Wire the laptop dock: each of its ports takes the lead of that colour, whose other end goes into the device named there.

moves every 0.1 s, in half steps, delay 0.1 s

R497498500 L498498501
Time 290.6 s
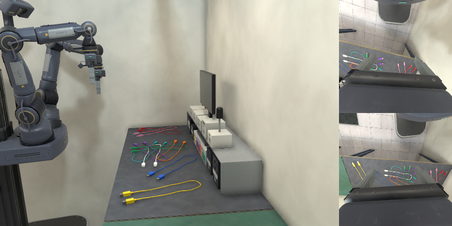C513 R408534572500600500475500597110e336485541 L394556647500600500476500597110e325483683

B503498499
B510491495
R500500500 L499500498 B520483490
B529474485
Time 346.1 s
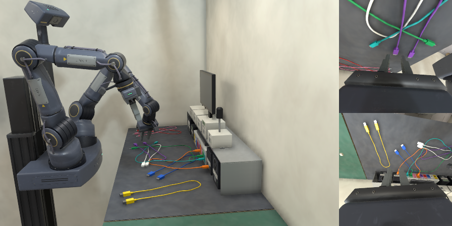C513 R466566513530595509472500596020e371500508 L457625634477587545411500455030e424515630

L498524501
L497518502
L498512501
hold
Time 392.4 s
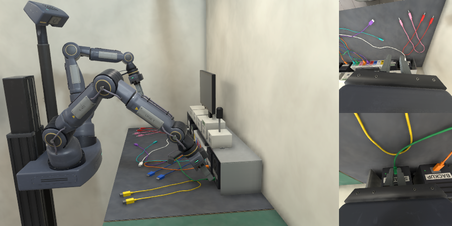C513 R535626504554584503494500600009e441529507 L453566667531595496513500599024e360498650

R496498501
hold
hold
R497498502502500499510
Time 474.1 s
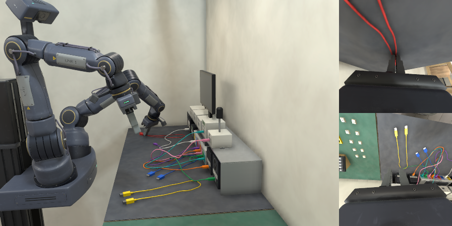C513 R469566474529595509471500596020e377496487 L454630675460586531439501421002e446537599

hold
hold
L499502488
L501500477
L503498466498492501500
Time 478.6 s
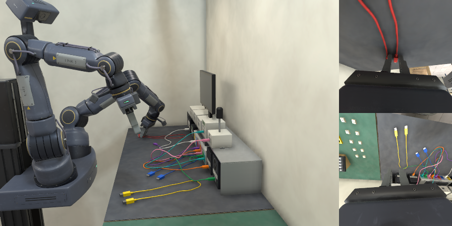C513 R469566474529595509471500596020e377496487 L449630667454587519462500407019e446537598

L494502502
L496502501500500500481
hold
hold
hold
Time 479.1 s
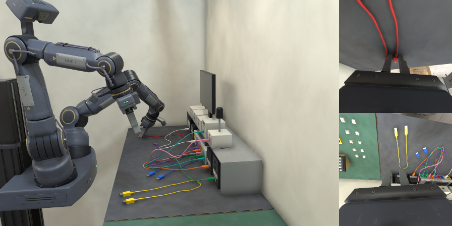C513 R469566474529595509471500596020e377496487 L449630667454587519462500408018e446537598

hold
hold
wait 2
L507492495
L519482489
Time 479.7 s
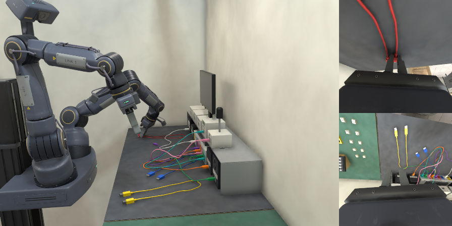C513 R469566474529595509471500596020e377496487 L449630667454587519462500408010e446537598

L533470484
L539462482
L532454482
L524448483500504500500
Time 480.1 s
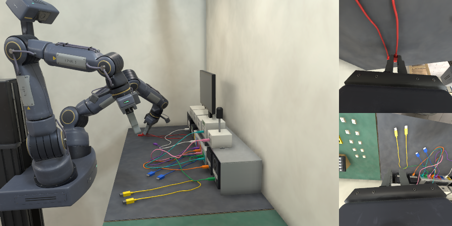C513 R469566474529595509471500596020e377496487 L455625665454587519462500408010e445536596

L530446476500522500500
L541448464500542500500e480474451
L548462454501552502500e478476442
L550480450501554502500e478480445
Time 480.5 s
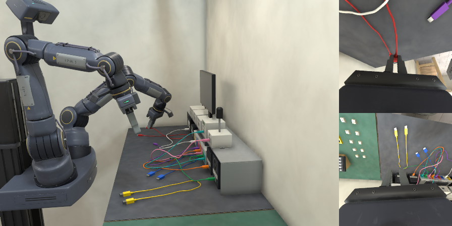C513 R469566474529595509471500596020e377496487 L463613658459587528444500417010e442531589

L546492450500556500500
L545494449500558500500
L540492450500558500500
L540494450500560500500
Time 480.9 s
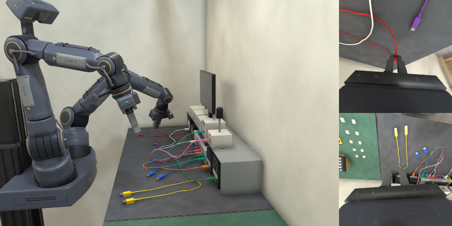C513 R469566474529595509471500596020e377496487 L473611648473586543416500446010e436526579

L537494449500560500500
L536494450500558500500
L536494450500558500500
L534494451500558500500
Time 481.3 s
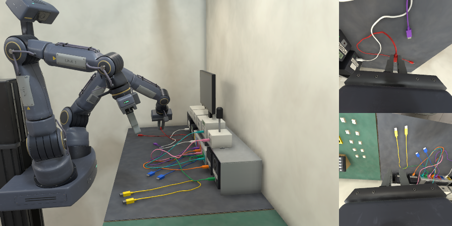C513 R469566474529595509471500596020e377496487 L482610637493586550401500486010e429521572

L536494450499558498500
L537492452499558498500
L539492451502560499500
L540494450502560499500
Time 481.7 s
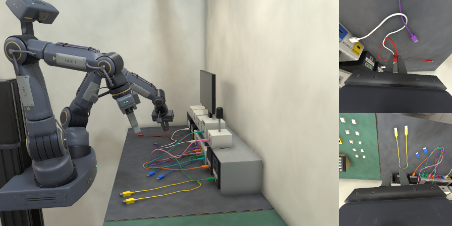C513 R469566474529595509471500596020e377496487 L490609627515586549404500529010e422515571

L541494451500558500500
L547494452499558498500
L550494453499558498500
L551496454500558500500
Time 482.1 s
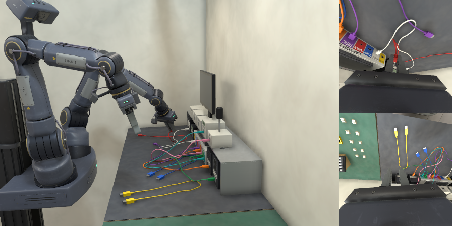C513 R469566474529595509471500596020e377496487 L499608616534586539425500566010e419511576

L555498454500558500500
L555506456499558498500
L554522459499558498500
L550540467499556498500
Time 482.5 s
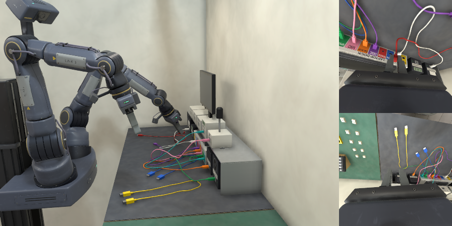C513 R469566474529595509471500596020e377496487 L511609606547586521459500591010e421511586

L542554476499550498500
L530562484499542498500
L519558492499524498500
L510548497500510500500
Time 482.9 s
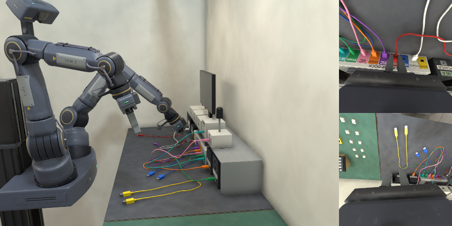C513 R469566474529595509471500596020e377496487 L519621602552585505491500600010e429517600

L506526498
L503508500
L501500502
hold
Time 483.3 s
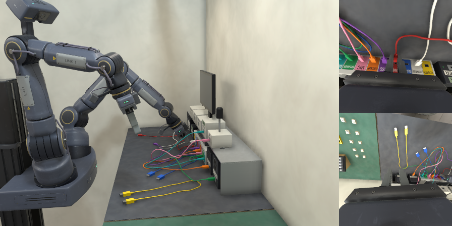C513 R469566474529595509471500596020e377496487 L521626601552585504493500600010e433521601

hold
L500498500
hold
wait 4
L502498503
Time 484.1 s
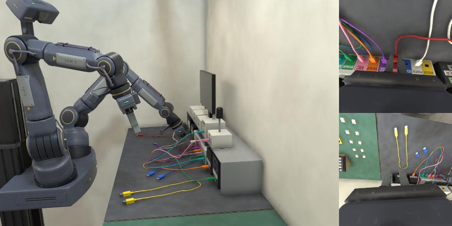C513 R469566474529595509471500596020e377496487 L521626601552585504493500600010e434522602

L506498505
L509500506
L512500504
L514498502
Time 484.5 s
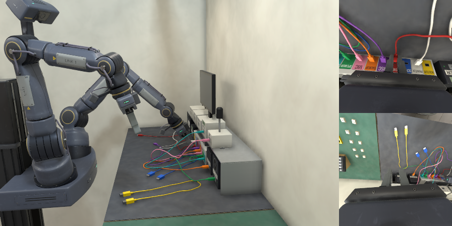C513 R469566474529595509471500596020e377496487 L523626602552585504493500600010e434522602

L516498501
L517498500
L521498502500500497500
L524498503
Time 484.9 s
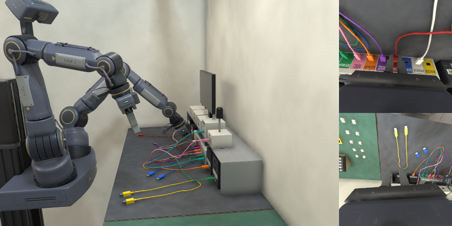C513 R469566474529595509471500596020e377496487 L525626602551586504493500600010e436524603

L527498503
L524500503
hold
hold
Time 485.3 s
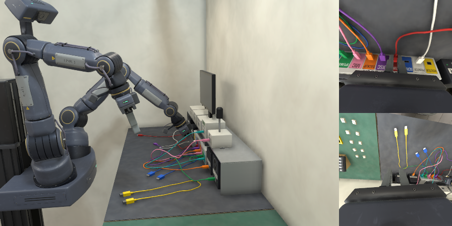C513 R468566474530595509471500596020e377496487 L526626603549587504493500600010e437525603

hold
L508500501
L497500500
L496500501
hold
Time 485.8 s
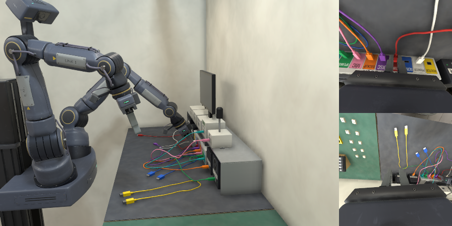C513 R469566474529595509471500596020e377496487 L526626603551586504493500600010e436524603

L497498500
hold
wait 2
L494498499
L493498500
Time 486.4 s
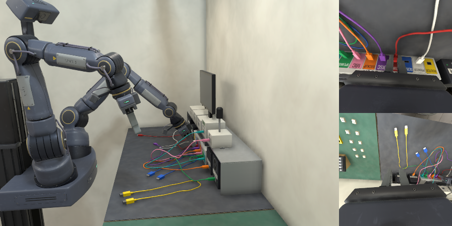C513 R469566474529595509471500596020e377496487 L526626603552585504493500600010e436524603

hold
hold
L493498500501500502510
L493498500501500502509
hold
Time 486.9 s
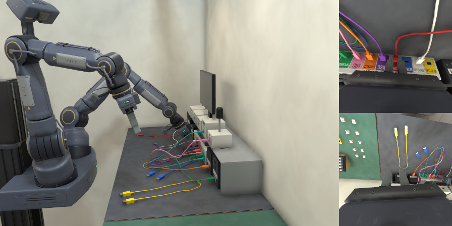C513 R469566474529595509471500596020e376496487 L526626603552585504493500600010e436524602

hold
hold
hold
L493488500
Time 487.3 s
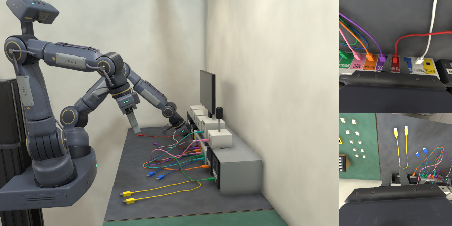C513 R469566474529595509471500596020e377496487 L525626603552585504493500600019e435524602

L482466503
L466444507499492498500
L450432516499476498500
L437432522500462500500
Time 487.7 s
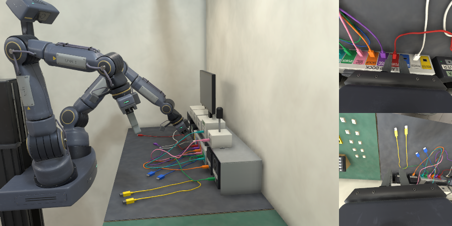C513 R469566474529595509471500596020e377496487 L522620603552585505491500600019e431519602

L430438530501452502500
L431450534501446502500
L431458537500442500500
L429464538500440500505
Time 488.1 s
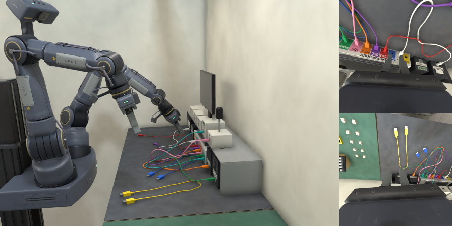C513 R469566474529595509471500596020e377496487 L508607609548585521460500592019e419509591

L430468540500440500500
L432472543501440502500
L436476548500440503500
L440480550498440501500
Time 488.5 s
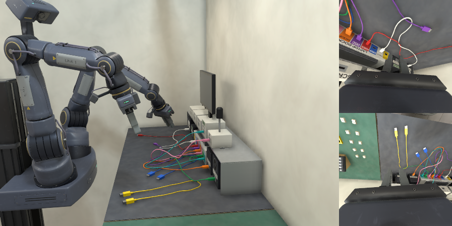C513 R469566474529595509471500596020e377496487 L496601616537586536430500571019e411506580

L442482553500440500500
L446484555500438500500
L450488557501438502500
L454494560501440502500
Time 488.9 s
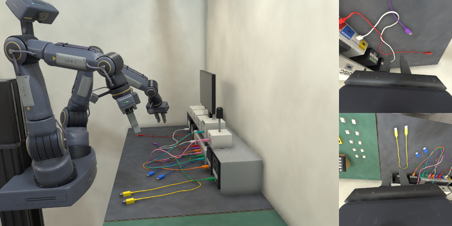C513 R469566474529595509471500596020e377496487 L482597628516586549405500530024e410507574

L457498560500442500500
L461500562500442500500
L462502561500442500500
L462506561500440500500
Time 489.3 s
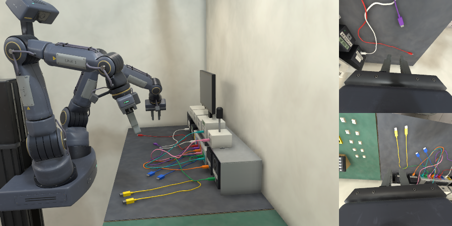C513 R469566474529595509471500596020e377496487 L474596640493586550401500487024e417511574

L459510560500440500500
L459514560500440500500
L457518560499442498500
L454526557499442498500
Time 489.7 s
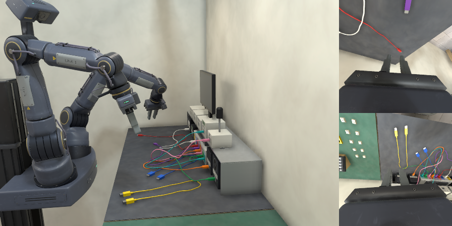C513 R469566474529595509471500596020e377496487 L466598653473586543416500446024e428517580

L452532553500444500500
L451540549500446500500
L449548549500446500500
L452556543502450499500
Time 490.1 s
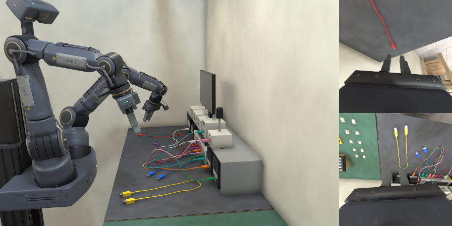C513 R469566474529595509471500596020e377496487 L456605664458586528444500417024e437525590

L458558537500460500500
L468554528499476498500
L480546517499490498500
L487532506502498499500
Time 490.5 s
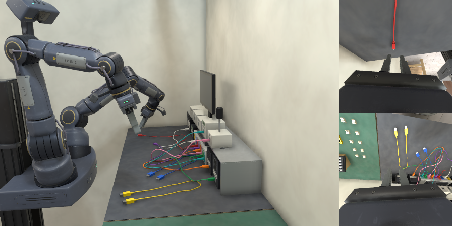C513 R469566474529595509471500596020e377496487 L448617672452586514470500404024e443533601

L496514501
hold
hold
hold
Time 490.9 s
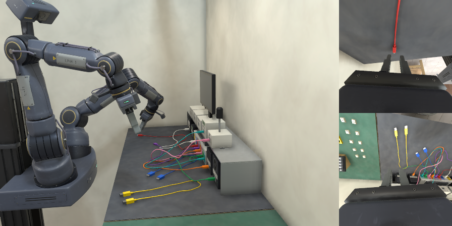C513 R469566474529595509471500596020e377496487 L447621673452586515471500404024e444535602

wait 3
L500498500
hold
L500500500
L500500500
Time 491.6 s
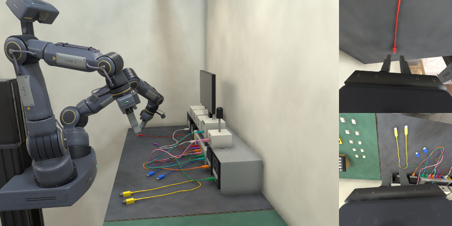C513 R469566474529595509471500596020e377496487 L447621673452587515471500404024e444535602

hold
hold
L500508503500498500500
L499520506500496500500
L499528506500496500500
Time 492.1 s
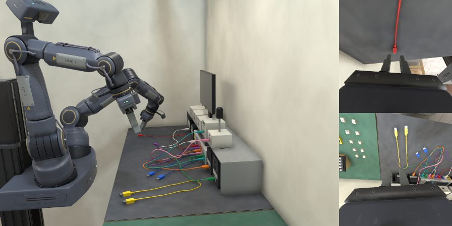C513 R469566474529595509471500596020e377496487 L447622673452587514472500404024e445535602

L497530507500496500500
L498526504
L500522503
L500516500
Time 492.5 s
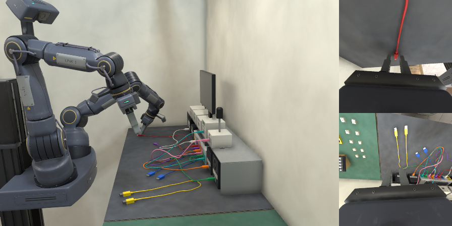C513 R469566474529595509471500596020e377496487 L447628674451586513474500403024e447540605

L498510501
L497504500
hold
L499500498500500500476
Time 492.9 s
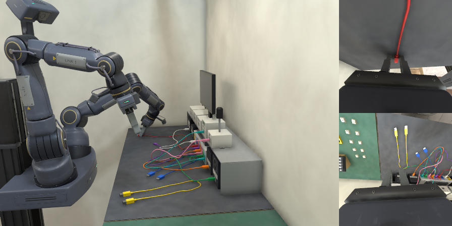C513 R469566474529595509471500596020e377496487 L447631675451586513474500403024e447541605

hold
hold
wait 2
L498500501
hold
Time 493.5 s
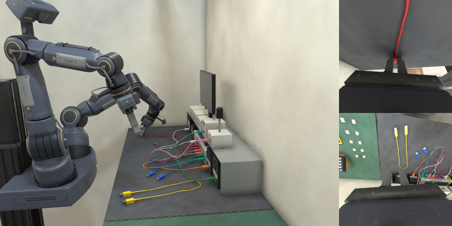C513 R469566474529595509471500596020e377496487 L447631674451586513474500403010e447541605

hold
L500476500
L506454498499506498500
L521440495500526500500
L535444490500544500500
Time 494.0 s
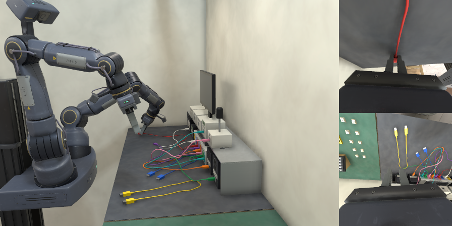C513 R469566474529595509471500596020e377496487 L448626674452587513473500404010e446538604

L550456487500556500500
L553472485500558500500
L554484484501560502500
L553488485502560499500
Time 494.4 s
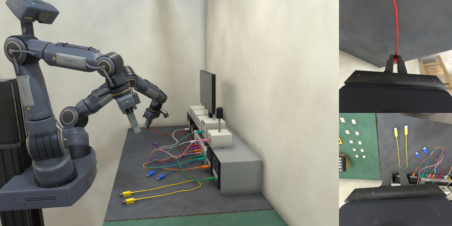C513 R469566474529595509471500596020e377496487 L458617672460587530440500420010e442531597

L553488485502560499500
L549488483500558500500
L549488483500558500500
L549488483500560500500
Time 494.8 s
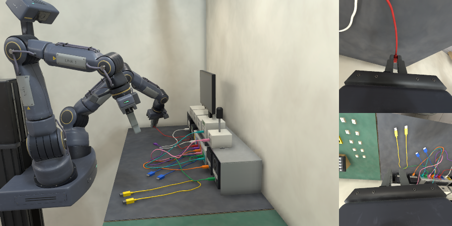C513 R469566474529595509471500596020e377496487 L468615669474586543415500448010e438526591

L549488480500562500500
L548488481502560499500
L548488481502560499500
L548488481500560500500
